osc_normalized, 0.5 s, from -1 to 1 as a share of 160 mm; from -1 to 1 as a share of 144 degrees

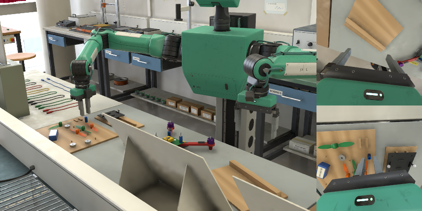R 503 -462 57, 0 0 -100, -100 10 0, 25. L 564 382 171, 0 0 -100, -3 -100 0, 110. Base. Camera 1688 825 680, -76 -56 -33, -58 81 -4

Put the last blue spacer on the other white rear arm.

[0.004, 0.007, 0.000, 0.000, 0.000, 0.000, 0.55, 0.000, 0.000, 0.000, 0.000, 0.000, 0.000, -1.00, 0.000, 0.000, 0.000]
